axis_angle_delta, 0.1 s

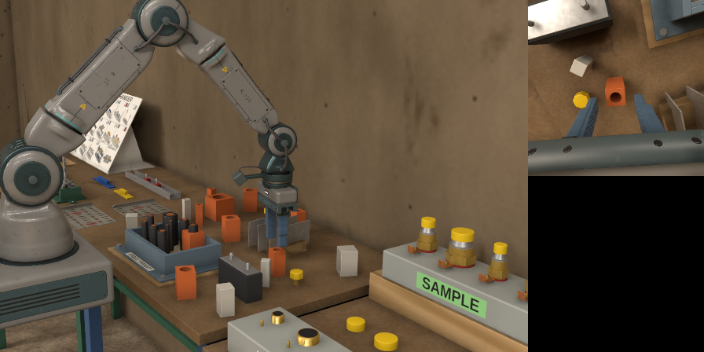R 559 -107 90, 1 0 -100, 17 99 0, 49. Base. Camera -293 -1347 629, 53 81 -26, 84 -55 1

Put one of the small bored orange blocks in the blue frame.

position: 0.1 0.0 -1.7; rotation: -0.64 0.31 -0.70 0.4
base: 0.0 0.0 0.0
